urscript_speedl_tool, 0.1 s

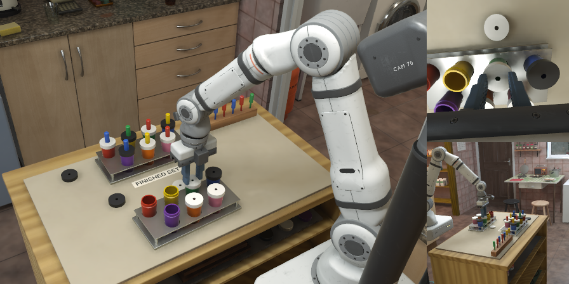R -18 810 906, -1 100 1, 82 0 57, 30. Base. Camera 1815, 3 61 79, 100 -5 0

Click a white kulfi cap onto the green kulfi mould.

speedl(in_tool([0.003, 0.000, -0.084, 0.00, 0.00, 0.00]), a=5)
rq_move(186)
set_base([0.000, 0.000, 0.00])
